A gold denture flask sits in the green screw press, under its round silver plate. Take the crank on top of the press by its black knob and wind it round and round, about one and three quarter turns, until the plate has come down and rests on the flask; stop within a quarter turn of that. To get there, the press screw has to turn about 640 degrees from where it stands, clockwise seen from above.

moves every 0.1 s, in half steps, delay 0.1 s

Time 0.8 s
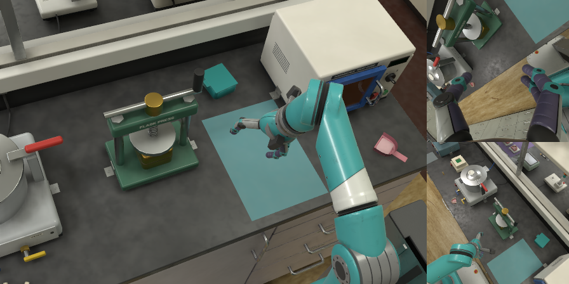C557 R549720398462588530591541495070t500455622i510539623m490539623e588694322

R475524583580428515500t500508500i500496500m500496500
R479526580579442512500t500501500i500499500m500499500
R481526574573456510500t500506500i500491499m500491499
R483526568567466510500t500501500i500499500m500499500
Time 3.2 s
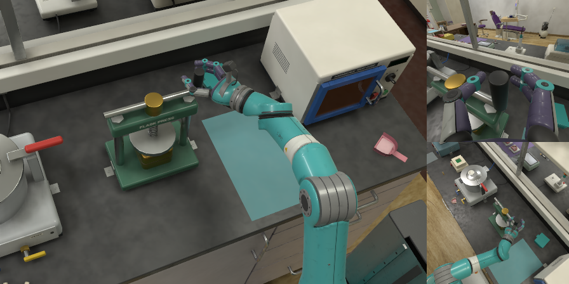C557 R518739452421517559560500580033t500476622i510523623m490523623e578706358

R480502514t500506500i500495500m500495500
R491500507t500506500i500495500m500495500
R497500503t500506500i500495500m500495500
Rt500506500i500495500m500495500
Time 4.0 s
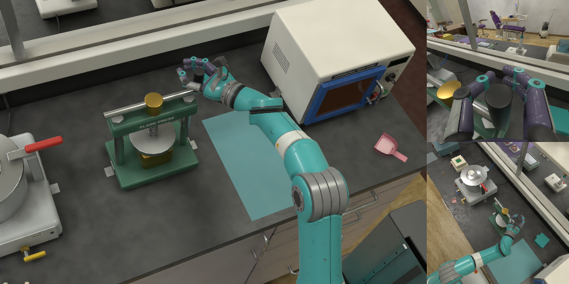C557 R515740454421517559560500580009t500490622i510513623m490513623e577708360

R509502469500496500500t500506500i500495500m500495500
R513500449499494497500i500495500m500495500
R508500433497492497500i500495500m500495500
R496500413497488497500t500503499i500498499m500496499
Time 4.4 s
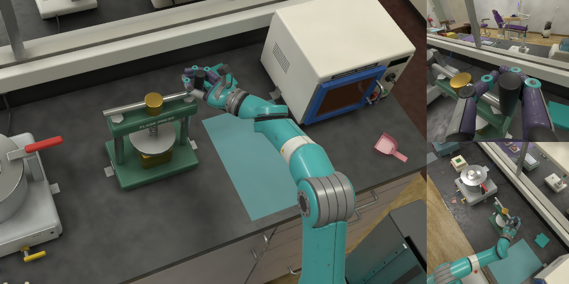C557 R517740446420518557558500581000t500496623i510509624m490511624e579705356

R478500400499484497500t500510494i500491496m500489495
R459500399499482497500t500519487i500483491m500481490
R444502409499480497500t500524481i500477487m500476486
R428502418499478497500t500517487i500482491m500483491
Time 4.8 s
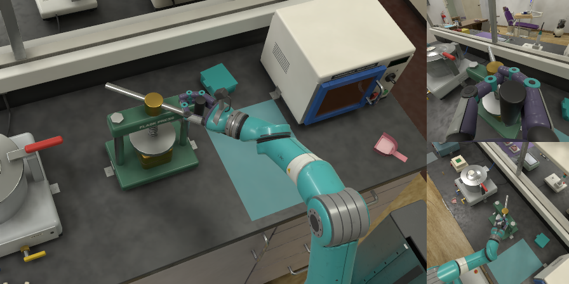C557 R513740427415520548549500587000t500504618i510505621m490505621e580699345

R417500431501476498500t500508495i500490496m500491496
R410500445500478500500t500500501i500499500m500500501
R405500462499480502500t500494504i500505503m500505504
R401500478501482503500t500491504i500507504m500507504
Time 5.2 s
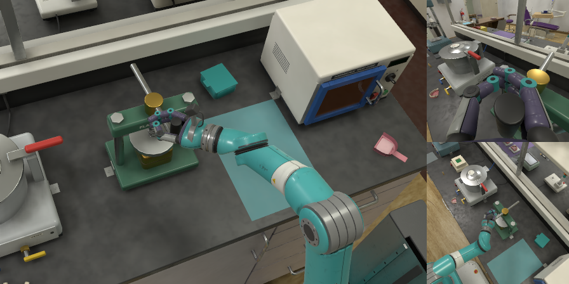C557 R497740414408520534535500594000t500507617i510500620m490500619e577698342

R400500494501486503500i500506503
R401500512501492503500
R405500537500498504500t500496503i500502502m500503503
R414502558500502504500t500492503i500503502m500504502
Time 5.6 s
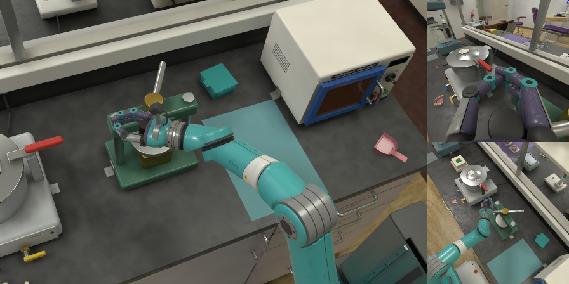C557 R475739415405518527527500596000t500505618i510502621m490502621e565705351

R427502571500506504500t500493503i500502502m500503502
R440500580500512504500t500495502
R457502593500516504500t500497502
R478502605500518504500t500497502i500504501
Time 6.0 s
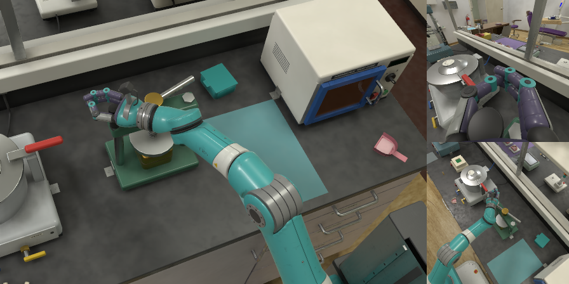C557 R461739430407515534535500594000t500503618i510501622m490501621e555718361

R499502611501520503500t500496502m500505502
R520500612502520505500
R535498607502520505500i500504502
R549498597501518503500
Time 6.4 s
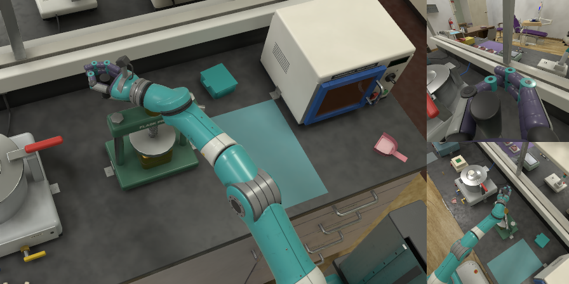C557 R463739452413513548549500587000t500503617i510501622m490501622e551732371

R561498587501518503500
R573500574501516503500t500495502i500505502
R584500561500514500500m500506503
R593500548500512500500
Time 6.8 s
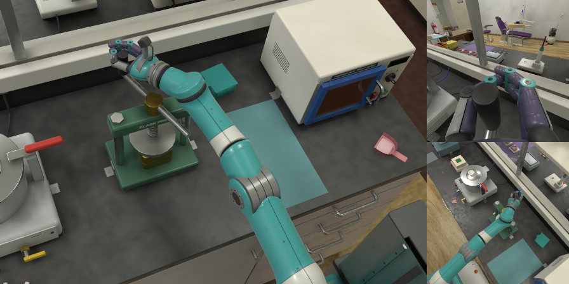C557 R477739467420513558559500581000t500503617i510502622m490501622e555737377

R600498531500508500500t500495502
R603498511498506499500t500495501
R602498489m500506502
R599498471499500497500i500506502
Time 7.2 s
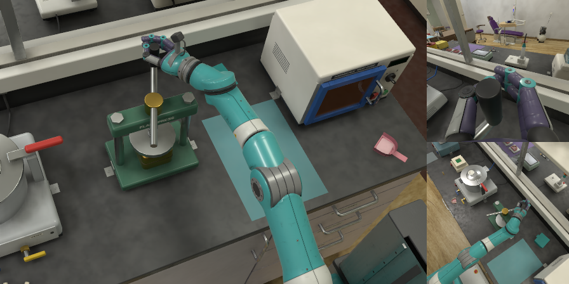C557 R496740470423513562563500578000t500502617i510501622m490501622e565725374

R591498455498498495500m500507503
R582500441498496495500
R570500428497494497500t500495502
R555500416497492497500
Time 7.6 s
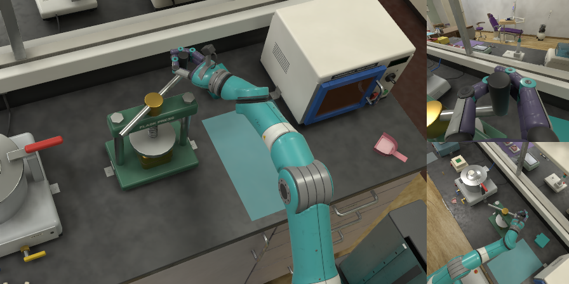C557 R512740459422516561562500579000t500498618i510505623m490507624e575711364

R539500408495490496500t500507497i500495498m500492496
R516500399495488496500t500519489i500482491m500480489
R493500393498486495500t500525483i500473485m500470483
R470500391500482496500t500518488i500475486
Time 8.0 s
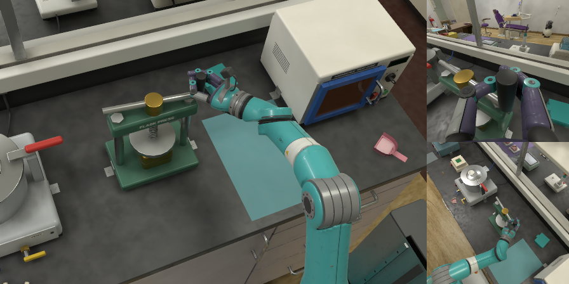C557 R518740443419518556557500582000t500506614i510505623m490507623e579704354

R459500399499480497500i500482489m500480489
R446502409497480497500t500511493i500485492m500485493
R430502418499478497500t500511492m500488494
R420500429500478500500t500511492i500487493
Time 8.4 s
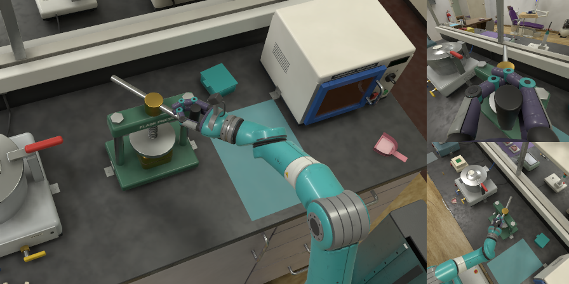C557 R507740421412521542543500590000t500511613i510497618m490497619e579698342

R413500446500478500500t500512492i500487493m500487492
R405500462500480500500t500511493m500488493
R400500477501484503500t500506497i500492497m500492496
R400500494501488503500t500501500i500496500m500497499
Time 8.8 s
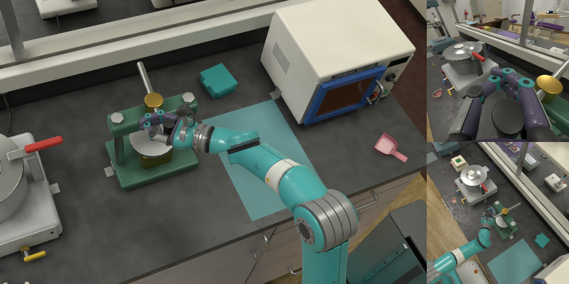C557 R492740413407520531531500595000t500512614i510497619m490497619e575699343

R402500510501492503500t500496503i500501502m500501502
R408500536500498504500t500491505i500505503m500505503
R414502558500502504500t500485506i500506503m500506504
R427502571500506504500
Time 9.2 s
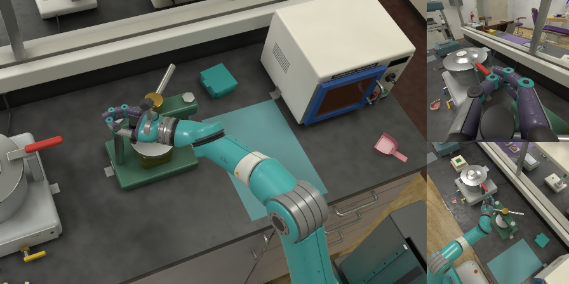C557 R473739416405518527528500596000t500509616i510500622m490500622e565705351

R440500580500512504500t500493504i500502501m500502501
R458502595500516504500i500503502
R478502605500518504500m500504502
R501502611500518504500i500504502
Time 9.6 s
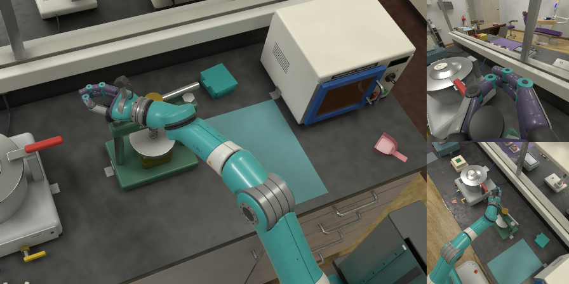C557 R459739435409515538538500592000t500507616i510498622m490498622e553721363

R520500612502520505500
R540498611502520505500t500494503m500505502
R551498598501518503500
R562498585501516503500
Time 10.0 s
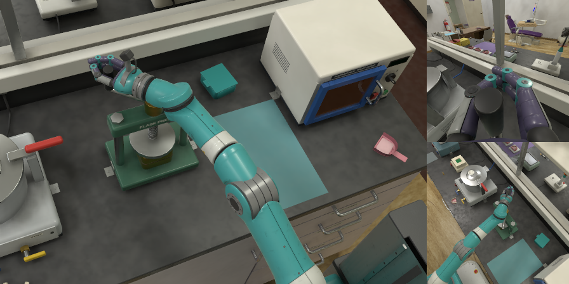C557 R464739454414513550551500586000t500507616i510498622m490498622e551732371

R569498573501516503500i500505502
R571500556499512502500t500494503
R567500538500508500500i500506503
R561498525500506500500m500506503
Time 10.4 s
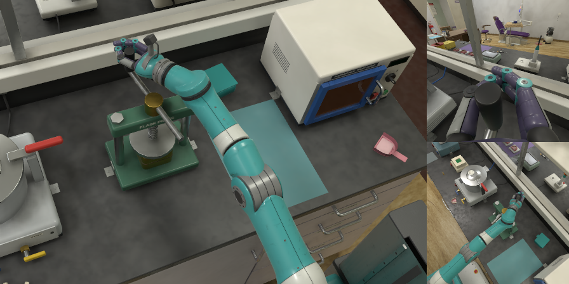C557 R477739467420513559559500581000t500506615i510497622m490498621e555738377

R551498517500504500500t500494503
R541498509500504500500t500494503m500507503
R537498505
R531498503t500494503
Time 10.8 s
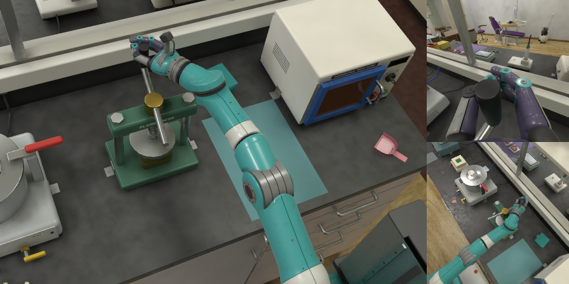C557 R486739470422513562562500578000t500506615i510496621m490497621e559732377

R525498503
hold
R513498500
Rt500494502
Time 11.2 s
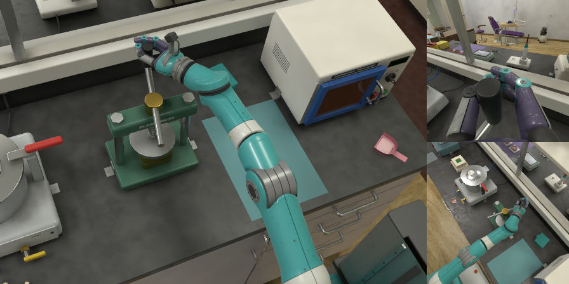C557 R488739470422513562562500578000t500505615i510496622m490497621e561731376

hold
hold
R503494497t500485507i500516507m500517507
R494490493500496500500t500467510i500537511m500541511
R499482487t500440508i500564504m500557507
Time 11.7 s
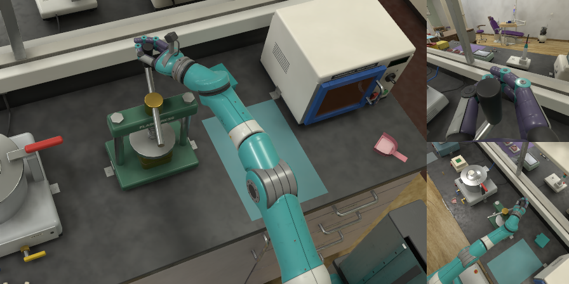C557 R487738470422513561562500579000t500501616i510501625m490502625e561731376

R510474485t500437504i500563498m500557501
R528464476t500455495m500534493
R540456466m500521493
R553456456t500491497
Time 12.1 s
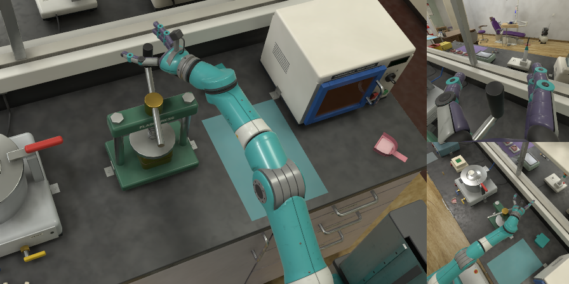C557 R492731465421513561561500579106t500436621i510561625m490558626e565722371

R564462449500500500500t500498500
R571470447t500501501i500501500m500502499
R572476446
R562486453
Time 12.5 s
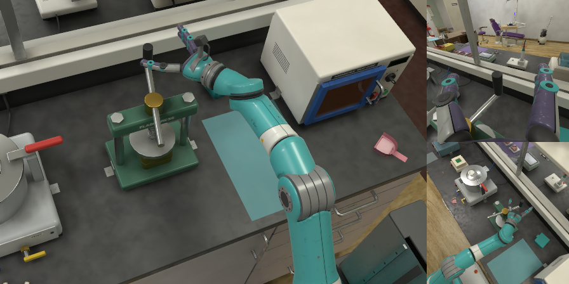C557 R506725454422512561561500579106t500435621i510564623m490564624e574707359

R550492463t500501501i500499500
R527498478
R509500493
Rm500499500
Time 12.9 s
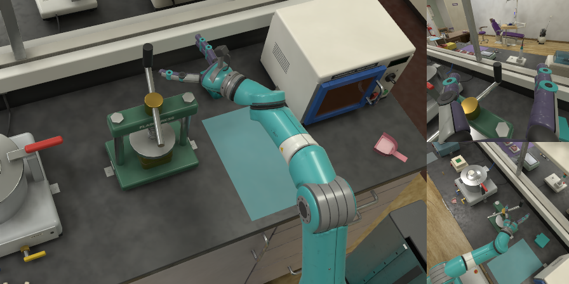C557 R513724449421512561561500579106t500435622i510563624m490564624e578703353

Rt500501500i500500499
hold
Rm500500499
R500500500
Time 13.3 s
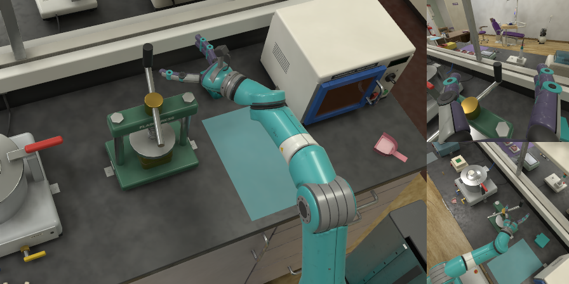C557 R513724449421513561561500579106t500436622i510562623m490562624e578703353

hold
Rt500500501
hold
hold
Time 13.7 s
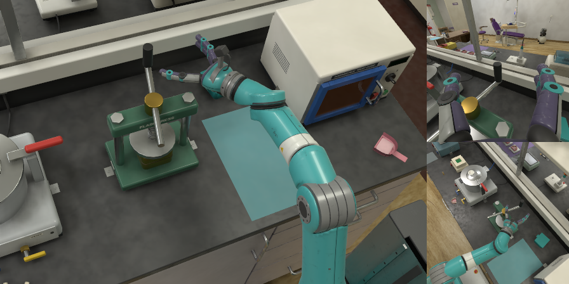C557 R513724449421513561561500579106t500436622i510563623m490562623e578703353

hold
hold
hold
hold
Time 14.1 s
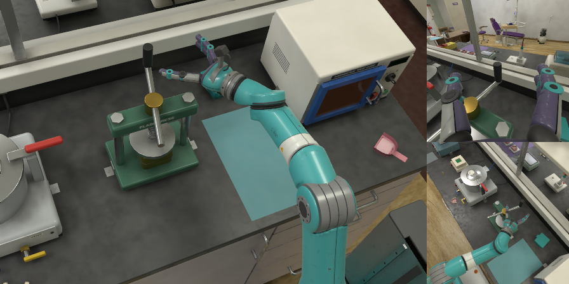C557 R513724449421513561561500579106t500436623i510563623m490562623e578703353

hold
hold
hold
hold
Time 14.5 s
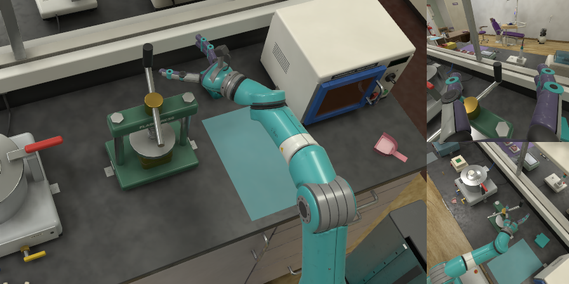C557 R513724449421513561561500579106t500436623i510563623m490562623e578703353

done
